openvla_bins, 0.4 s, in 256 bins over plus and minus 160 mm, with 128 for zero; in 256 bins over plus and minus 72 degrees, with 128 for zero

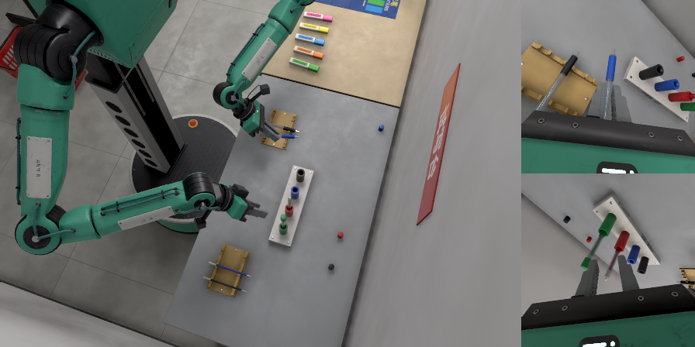R -5 101 1187, 70 28 66, -51 -45 73, 30. L 46 -121 1365, 69 51 52, -3 73 -69, 11. Base. Camera 2142, -4 -39 -92

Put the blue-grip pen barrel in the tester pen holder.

91 159 137 81 116 93 69 133 143 95 85 96 103 0 128 128 128
